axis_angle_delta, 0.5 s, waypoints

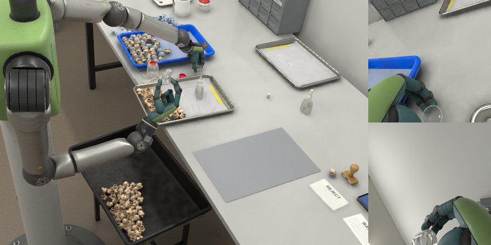R 460 2 315, 0 50 87, 100 2 -1, 24, tips 15 26 125, 24 65 125, 6 66 126, -10 43 56, -22 42 51. L 723 496 18, 13 -11 -99, -66 -76 0, 27, tips 15 -25 125, 24 -68 125, 6 -67 126, -10 -41 62, -21 -40 56. Camera 161 -1213 1233, 22 72 -65, 97 -22 8

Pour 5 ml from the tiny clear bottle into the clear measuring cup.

right position: 0.3 0.5 0.0; rotation: -1.00 -0.01 0.00 5.7; gripper: 0.9; thumb: 0.1 1.7 -0.5; index: -0.2 -0.8 -0.2; middle: 0.0 -1.0 -0.4; ring: 0.0 -0.1 0.0; little: 0.0 0.0 0.0
left position: -0.9 -1.9 8.0; rotation: 0.10 0.20 -0.98 2.7; gripper: 1.3; thumb: 0.0 -0.5 -0.1; index: 0.0 0.2 0.0; middle: 0.0 0.3 -0.1; ring: 0.0 0.0 0.0; little: 0.0 0.0 0.0
